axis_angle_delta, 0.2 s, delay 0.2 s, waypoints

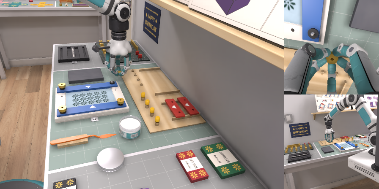R 637 38 46, 0 0 -100, 87 50 0, 20, tips 0 -17 145, 17 -6 145, 10 16 145, -10 15 145, -15 -7 145. Base. Camera 230 -668 462, 51 66 -55, 81 -58 6

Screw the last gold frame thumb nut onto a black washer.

position: -1.8 -0.8 0.8; rotation: 0.01 0.01 1.00 45.5; gripper: 0.6; thumb: 0.0 1.3 -0.7; index: -1.7 0.7 -1.1; middle: -0.9 -1.8 -1.2; ring: 1.1 -1.6 -1.1; little: 1.7 1.0 -1.1
base: 0.0 0.0 0.0
